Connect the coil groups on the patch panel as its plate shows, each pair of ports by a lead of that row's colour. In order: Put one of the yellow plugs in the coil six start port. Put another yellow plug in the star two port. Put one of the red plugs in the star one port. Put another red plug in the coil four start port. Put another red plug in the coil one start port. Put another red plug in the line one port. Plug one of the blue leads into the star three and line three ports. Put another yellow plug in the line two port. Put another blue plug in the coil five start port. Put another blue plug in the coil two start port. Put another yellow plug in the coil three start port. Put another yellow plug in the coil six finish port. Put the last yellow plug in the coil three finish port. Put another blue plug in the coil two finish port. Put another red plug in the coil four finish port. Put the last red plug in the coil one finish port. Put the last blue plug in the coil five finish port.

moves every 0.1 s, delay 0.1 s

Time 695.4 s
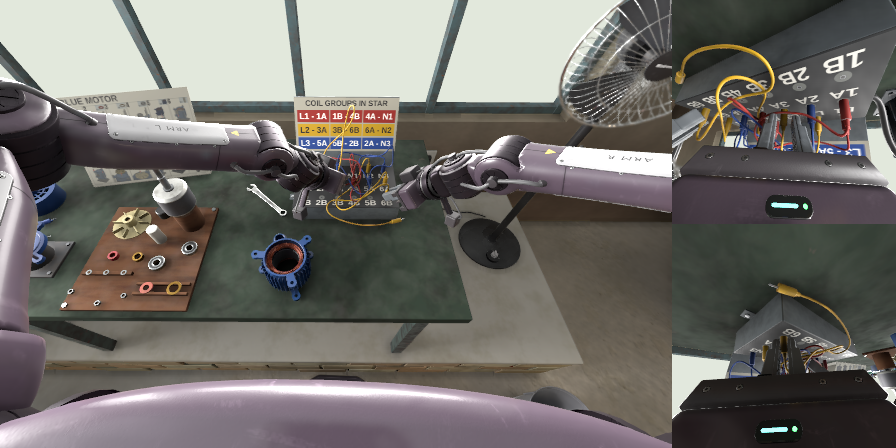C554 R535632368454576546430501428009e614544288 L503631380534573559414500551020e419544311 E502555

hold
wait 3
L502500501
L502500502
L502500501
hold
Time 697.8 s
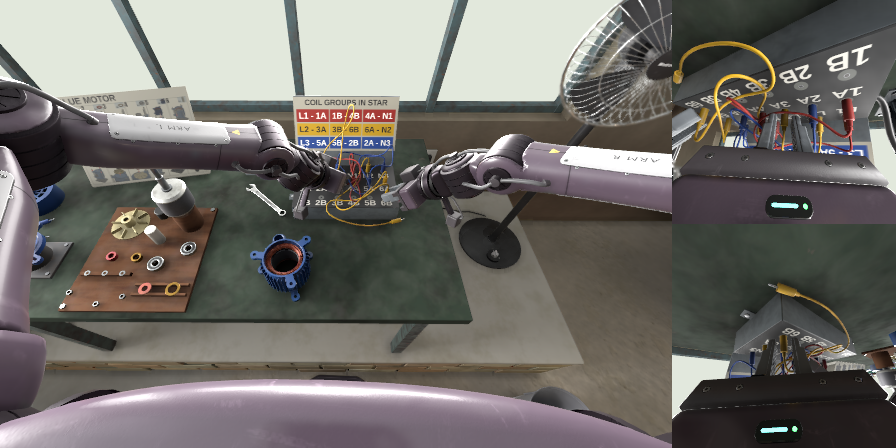C554 R535631367453576545431500428020e614544286 L504631379534573559414500551020e419544309 E502555

R507481477502492483500 L488468479e482481489
R500485472501486473500e482468512 L484459475500501500500e477478484
R494493474500483467500e466465525 L476457478500505502500
R490501478499482466500e450469534 L468461483500510504500
R487510483496480466500e438474537 L461470485500516505500
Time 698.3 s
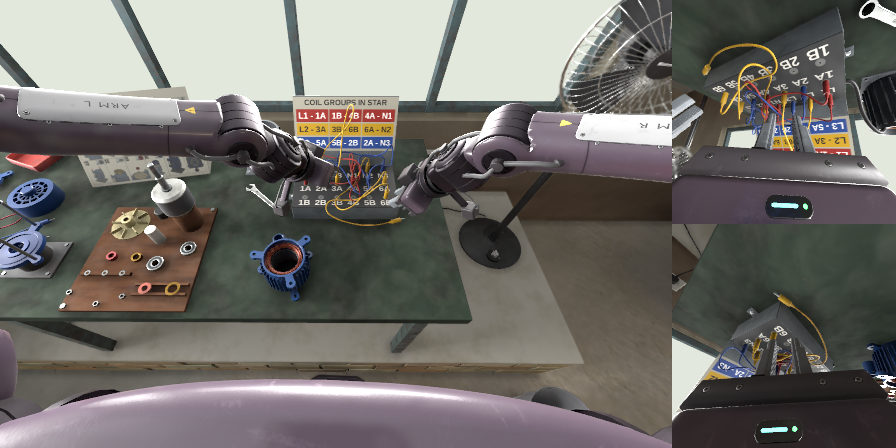C554 R536624356475588540449524417020e609531288 L496613370535573558415498553023e406533302 E502555

R487516488494480467494 L456477485501520506500
R485522495493481469500e426505535 L453480485502522507500
R484527501493484474500e431520529 L453481485503523506500
R487524502494488482500e446522519 L454482486504523505500
R492516502496493489500e464513509 L454482486505523505500
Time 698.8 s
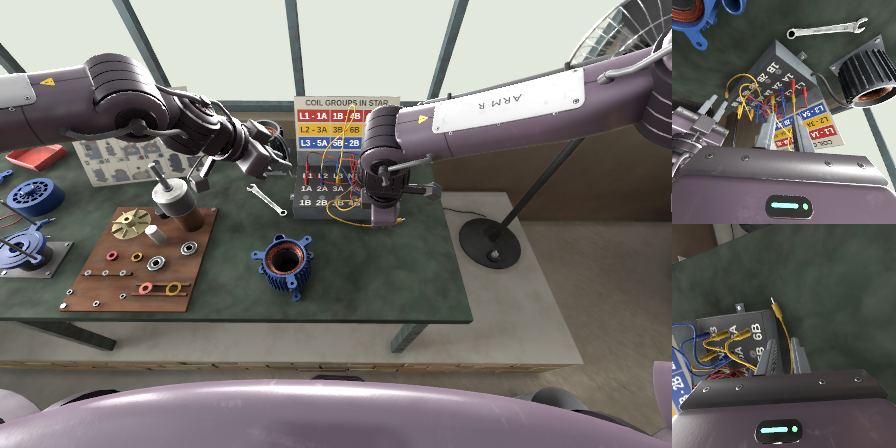C554 R530634351517594529499529404020e575528306 L473600362546576546441488580023e387530280 E502555

R498507501499497495500e482507504 L455481486505522504500e481516469
L455481486505522503500
R501500499 L456483486505521502500
L460483488506520502500
L469488491505515501500
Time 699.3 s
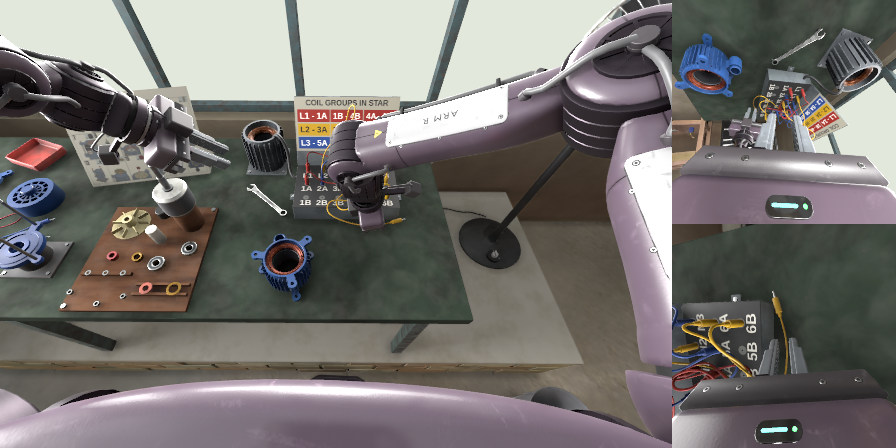C554 R527638352525593527508526404014e565531308 L448590354558575531479477595023e376538263 E502555

L481492494503509500500
L492496497
L499498499500501501500
hold
hold
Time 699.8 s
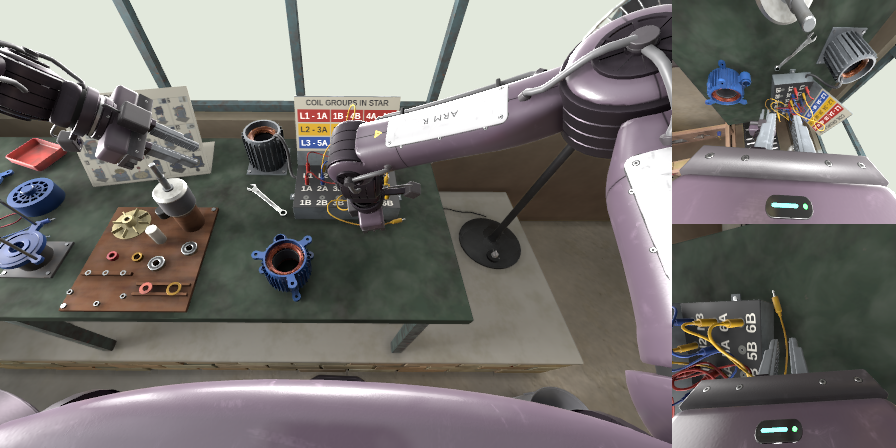C554 R527638352525593527508526404014e565531308 L438587352562574526494472596023e375539259 E502555

hold
hold
R502499499 L500499498
hold
L501499498
hold
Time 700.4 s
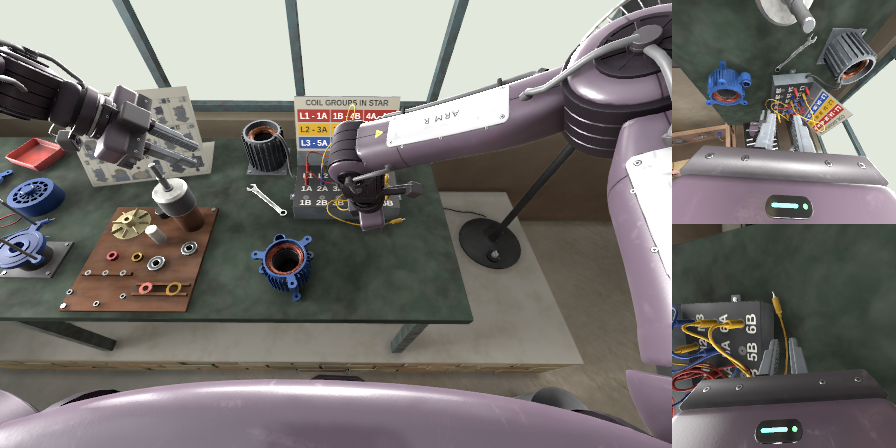C554 R528638352525593527508526404014e566531308 L438587351562574526494472596023e375539259 E502555

hold
R503504501
R504509502
R504513502
R504513503e502515503
R504510503500500501500e504516503
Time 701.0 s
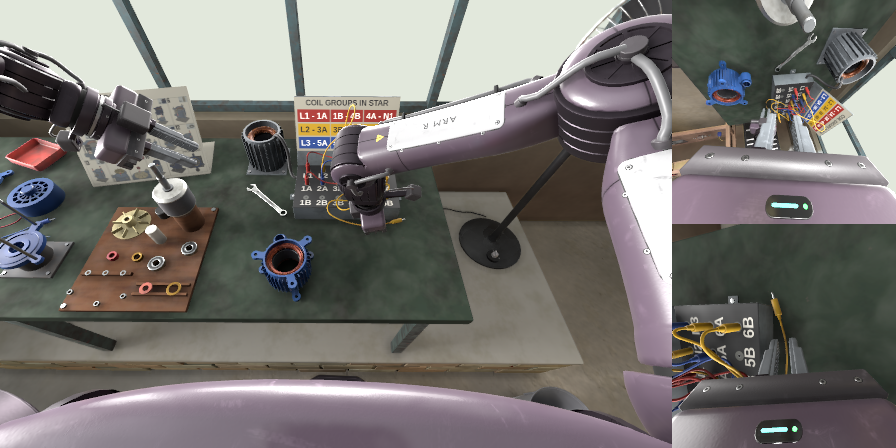C554 R529642353525593527508526404014e566534309 L438587351562574526494472596023e375539259 E502555

R503507501500500501486e503512502
R502503500
hold
hold
R501499498499499500500
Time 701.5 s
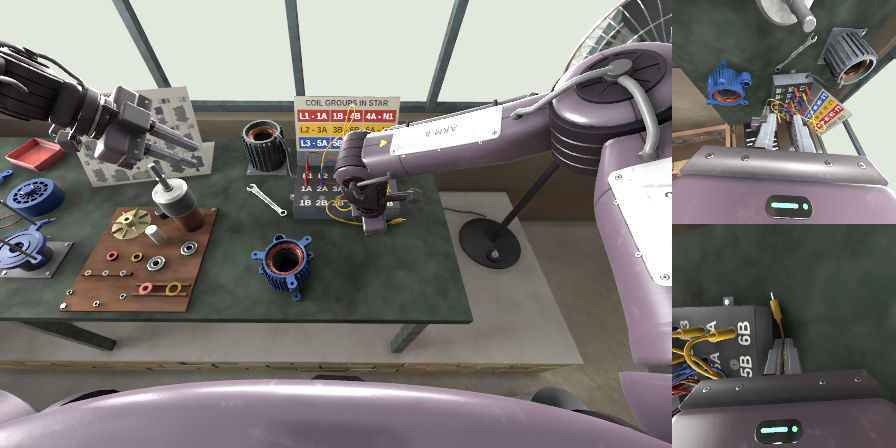C554 R530646354524593527508526404001e568538309 L438587351562574526494472596023e375539259 E502555

R501500491497497500500
R500500483496494499500
R499499478495492499500
R500498476494492499500
R500499479494493500500
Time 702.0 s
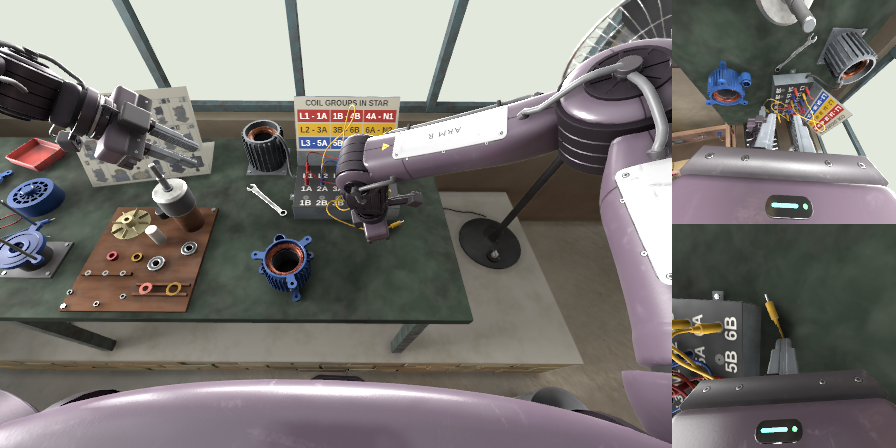C554 R529646348523594523516520403000e569537309 L438587351562574526494472596023e375539259 E502555

R500500485496495500523
R501500491498497500500
hold
hold
hold
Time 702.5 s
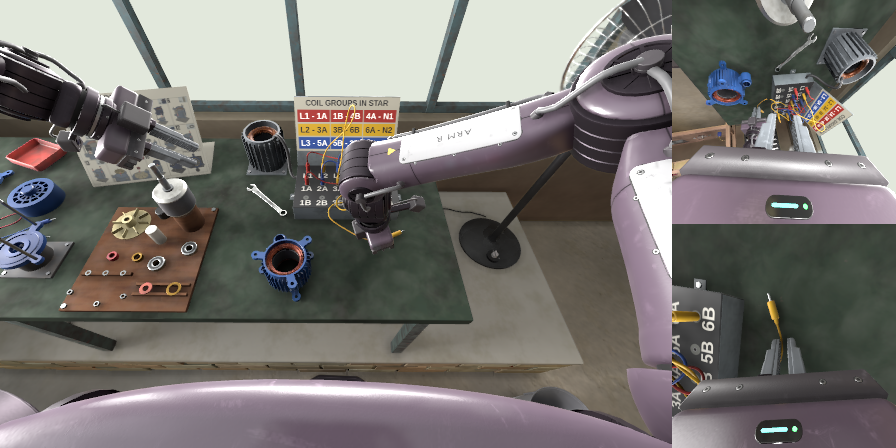C554 R529645342522596519524514404016e571536309 L438587351562574526494472596023e375539259 E502555

hold
R501498499500500499500
R503494500502498496500
R505489502503495492500
R508487503505491486500
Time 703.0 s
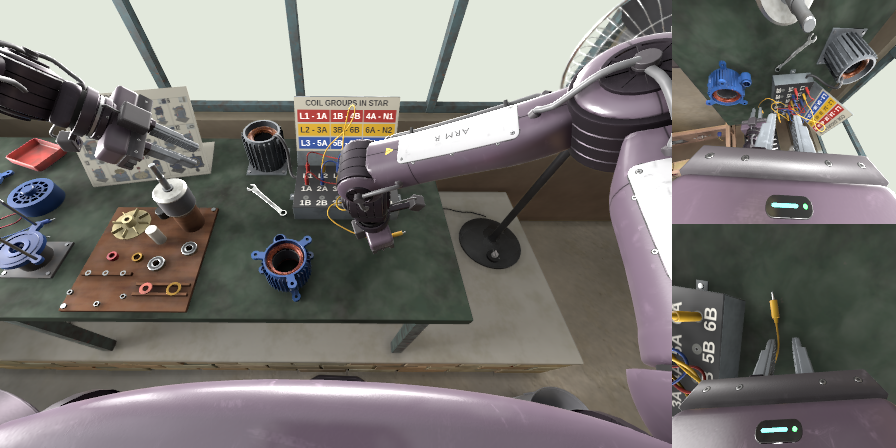C554 R530644342524595521525514404023e570536309 L438587351562574526494472596023e375539259 E502555

R510487505506488481500
R511490505506488478500e457496499
R511493504505489478500e450496496
R511495504504490479500e451500494
R510496504504491480500
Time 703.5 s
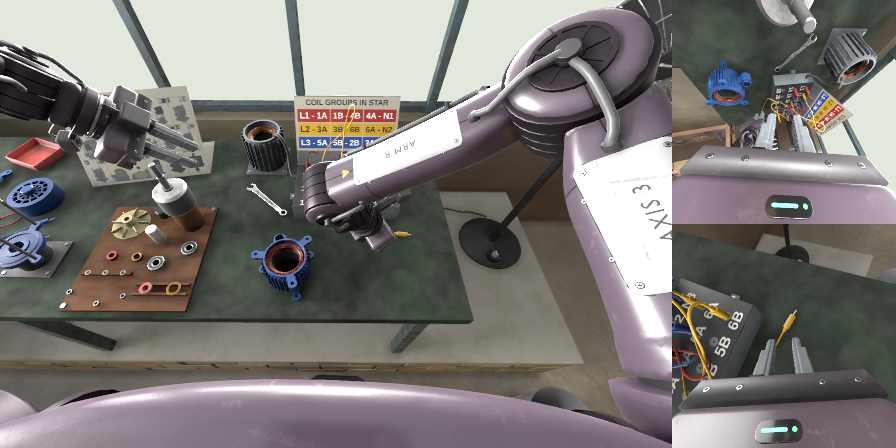C554 R535639345549579536548510413023e551532308 L438587351562574526494472596023e375539259 E502555

R508497503503493485500
R505499501501496491500
R503499500
R502499499500500499500
R501499499
